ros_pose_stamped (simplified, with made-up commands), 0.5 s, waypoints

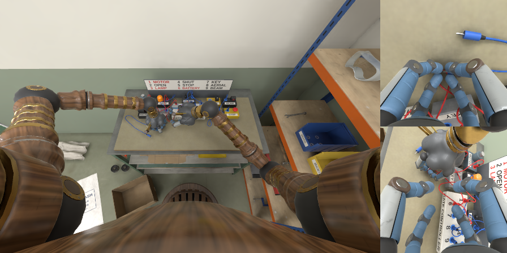R 577 86 217, 33 63 -71, 88 -47 0, 58, tips 0 -39 179, 39 0 179, 0 39 179, -39 0 179. L 591 230 40, 0 0 -100, -43 90 0, 15, tips 0 18 178, 16 0 177, 0 -17 177, -20 0 178. Base. Head 0 60. Camera 103 1 920, 50 0 -87, 0 -100 0
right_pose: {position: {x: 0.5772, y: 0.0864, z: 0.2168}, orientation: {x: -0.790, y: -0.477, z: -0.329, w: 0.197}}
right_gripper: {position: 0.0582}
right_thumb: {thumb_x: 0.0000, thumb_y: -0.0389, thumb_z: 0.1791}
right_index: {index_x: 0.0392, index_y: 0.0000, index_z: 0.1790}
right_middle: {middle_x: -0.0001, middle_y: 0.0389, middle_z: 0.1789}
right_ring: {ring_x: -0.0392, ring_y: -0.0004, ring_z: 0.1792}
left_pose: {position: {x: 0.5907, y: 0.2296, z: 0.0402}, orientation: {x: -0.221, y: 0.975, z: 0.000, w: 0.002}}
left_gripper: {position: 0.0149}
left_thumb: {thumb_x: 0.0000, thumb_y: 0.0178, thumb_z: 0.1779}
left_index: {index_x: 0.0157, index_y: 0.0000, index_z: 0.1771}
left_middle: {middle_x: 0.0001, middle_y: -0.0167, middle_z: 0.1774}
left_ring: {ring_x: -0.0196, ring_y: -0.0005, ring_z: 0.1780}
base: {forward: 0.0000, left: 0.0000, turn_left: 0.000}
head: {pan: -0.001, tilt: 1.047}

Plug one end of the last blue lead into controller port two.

right_pose: {position: {x: 0.5774, y: 0.0865, z: 0.2165}, orientation: {x: -0.790, y: -0.477, z: -0.329, w: 0.197}}
right_gripper: {position: 0.0580}
right_thumb: {thumb_x: 0.0000, thumb_y: -0.0395, thumb_z: 0.1793}
right_index: {index_x: 0.0398, index_y: 0.0000, index_z: 0.1790}
right_middle: {middle_x: 0.0000, middle_y: 0.0389, middle_z: 0.1790}
right_ring: {ring_x: -0.0397, ring_y: -0.0002, ring_z: 0.1791}
left_pose: {position: {x: 0.5900, y: 0.2295, z: 0.0383}, orientation: {x: -0.221, y: 0.975, z: 0.001, w: 0.000}}
left_gripper: {position: 0.0249}
left_thumb: {thumb_x: 0.0000, thumb_y: 0.0233, thumb_z: 0.1786}
left_index: {index_x: 0.0231, index_y: 0.0001, index_z: 0.1784}
left_middle: {middle_x: 0.0000, middle_y: -0.0229, middle_z: 0.1787}
left_ring: {ring_x: -0.0235, ring_y: 0.0002, ring_z: 0.1785}
base: {forward: -0.0001, left: 0.0000, turn_left: -0.001}
head: {pan: 0.001, tilt: 1.048}
